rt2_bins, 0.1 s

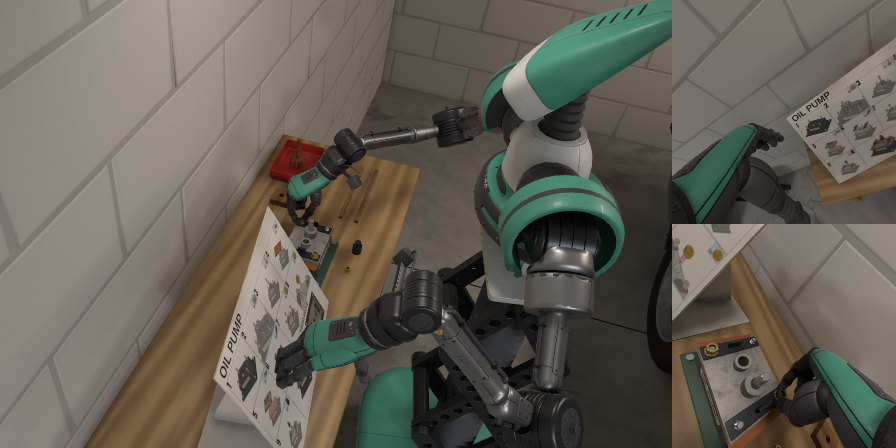R 468 -145 85, 0 0 -100, 92 39 0, 0, tips 9 38 123, 17 56 124, 6 44 67, -10 40 59, -21 39 54. L 372 465 342, 0 0 -100, -100 0 0, 96, tips 15 12 123, 21 -106 124, 4 -106 125, -13 -107 122, -28 -104 102. Base. Camera 390 1023 1132, 0 -74 -67, -99 -9 11

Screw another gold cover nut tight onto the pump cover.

0 129 128 128 129 128 84 255 128 128 128 128 128 129 128 128 127 128 128 128 128 129 127 128 128 128 128 128 128 0 128 128 128 128 128 128 128 128 128 128 128 128 128 128 128 128 128 128
